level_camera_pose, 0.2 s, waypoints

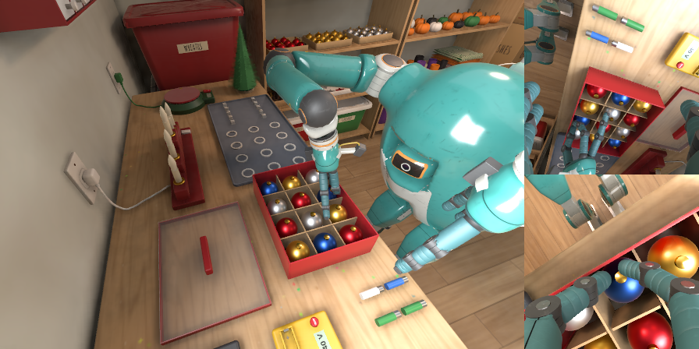R 167 460 442, 29 96 5, -19 11 -98, 51, tips 0 -9 146, 12 14 146, -12 103 128. L 237 313 194, -16 97 21, -80 -1 -60, 126, tips 0 75 145, 12 -74 147, -12 -74 147. Base. Camera 534, -2 69 72, 100 4 0
R542615360529596505481511402051t500500500i500500500m500500500 L559578298484597521420499440126t500500500i500500500m500500500 B500500500

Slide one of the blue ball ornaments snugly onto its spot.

R542616360529596505481511402051t500499500m500500499 L559578299
